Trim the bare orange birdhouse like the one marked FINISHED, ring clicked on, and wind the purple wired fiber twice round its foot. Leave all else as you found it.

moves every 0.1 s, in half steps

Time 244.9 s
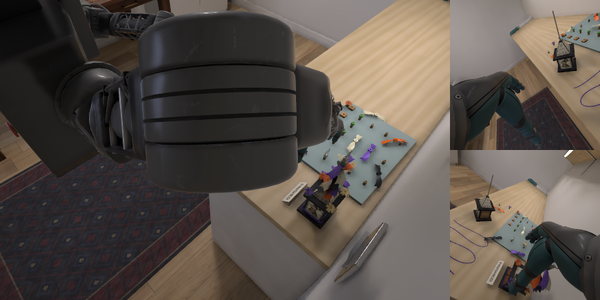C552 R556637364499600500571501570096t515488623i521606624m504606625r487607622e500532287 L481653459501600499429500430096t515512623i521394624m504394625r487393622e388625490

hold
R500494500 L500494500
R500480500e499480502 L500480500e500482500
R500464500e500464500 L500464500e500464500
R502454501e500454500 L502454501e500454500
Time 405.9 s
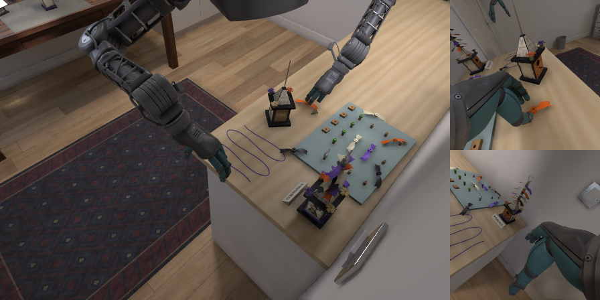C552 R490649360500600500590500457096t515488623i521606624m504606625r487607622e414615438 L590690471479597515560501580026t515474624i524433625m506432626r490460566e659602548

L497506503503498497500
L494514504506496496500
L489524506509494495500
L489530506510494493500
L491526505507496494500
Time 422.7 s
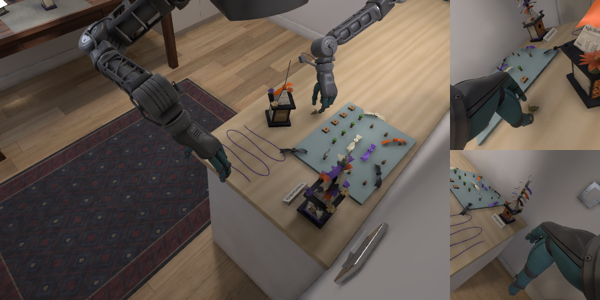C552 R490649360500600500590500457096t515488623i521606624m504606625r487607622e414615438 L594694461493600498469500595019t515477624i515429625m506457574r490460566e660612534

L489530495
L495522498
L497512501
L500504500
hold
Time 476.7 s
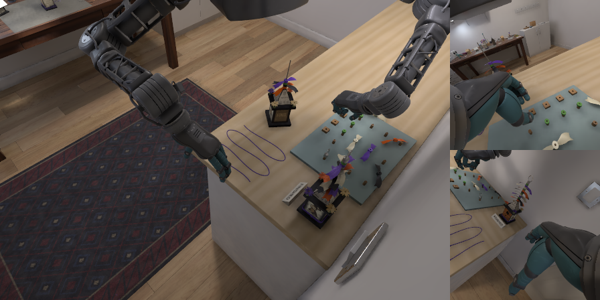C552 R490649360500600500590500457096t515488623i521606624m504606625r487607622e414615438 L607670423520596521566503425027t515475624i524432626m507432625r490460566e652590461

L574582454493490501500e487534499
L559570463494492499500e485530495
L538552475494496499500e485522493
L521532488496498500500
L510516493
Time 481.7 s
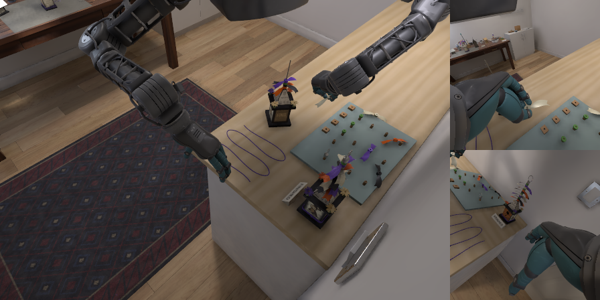C552 R490649360500600500590500457096t515488623i521606624m504606625r487607622e414615438 L585651433535592518547499412007t515467624i524445625m507444625r490459562e645585452

L422402546504524506500
L426402552502526510500
L426406556502530514500
L423424559501536516500e455478469
L415450560500542515500e437486460
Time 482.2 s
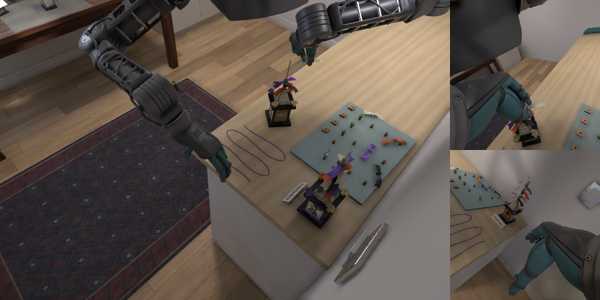C552 R491649360500600500590500457096t515488623i521606624m504606625r487607622e414614438 L564628447528596509519503402007t515467624i524445625m507444625r490459562e636577444

L419480553497540512500e430494460
L432506544499534508500e428510465
L454514529500524504500e443510476
L475514513499512502500
L492510503499504502500
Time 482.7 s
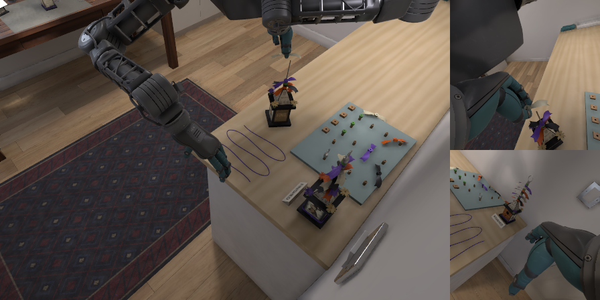C552 R490649360500600500590500457096t515488623i521606624m504606625r487607622e414614438 L551629455525597501495502400007t515467624i524445625m507444625r490459562e621577436

hold
hold
L498500499
hold
hold
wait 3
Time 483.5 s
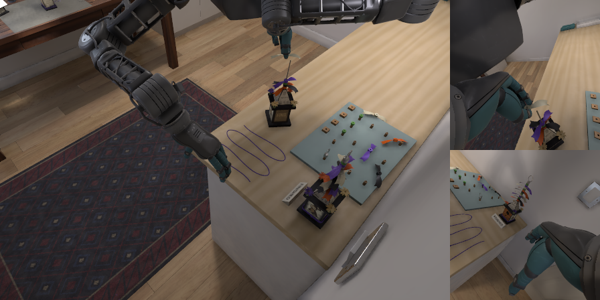C552 R490649360500600500590500457096t515488623i521606624m504606625r487607622e414614438 L550629455524597501495502400007t515467624i524445625m507444625r490459562e621577436

L506502496
L512504492
L518506489
L521506488499500497500
L514508493
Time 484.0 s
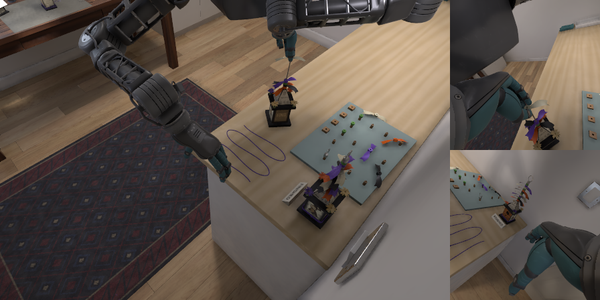C552 R490649360500600500590500457096t515488623i521606624m504606625r487607622e414614438 L554631453525597501495502400007t515467624i524445625m507444625r490459562e624578437

L505508498
L501508503
L501508503
L499506502
L500504500
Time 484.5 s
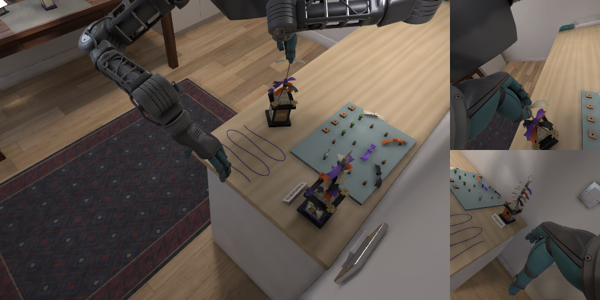C552 R490649360500600500590500457096t515488623i521606624m504606625r487607622e414614438 L555633453525597500495502400007t515467624i524445625m507444625r490459562e624579438

hold
L501502498
hold
hold
L500502500
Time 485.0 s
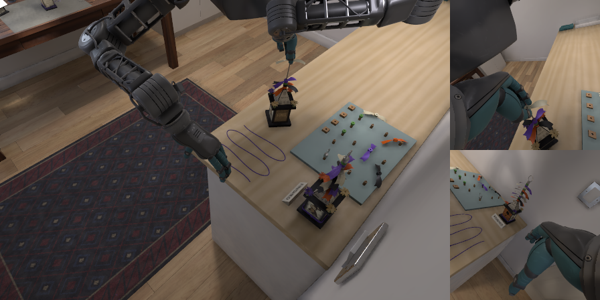C552 R490649360500600500590500457096t515488623i521606624m504606625r487607622e414614438 L555633453525597500495502400007t515467624i524445625m507444625r490459562e624579438

L499508502
L499522502
L500534500
L500544500
L500550500
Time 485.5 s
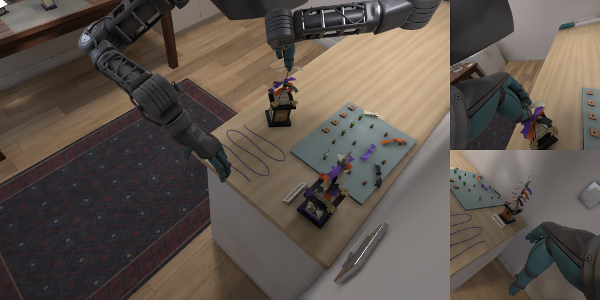C552 R490649360500600500590500457096t515488623i521606624m504606625r487607622e414614438 L555641453525597501495502400007t515467624i524445625m507444625r490459562e623582438

L500552500e496518500
L500548500
L500536500
L500524500
L500512500
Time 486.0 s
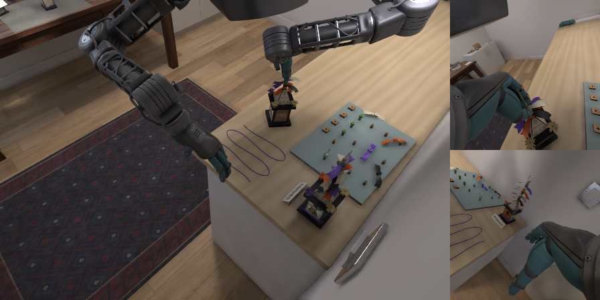C552 R490649360500600500590500457096t515488623i521606624m504606625r487607622e414615438 L555651453525597501495502400007t515467624i524445625m507444625r490459562e622587438

hold
hold
Lt500498500i500501500m500501500
Lt500501500i500501500m500501500
Lt500502500i500498500m500498500
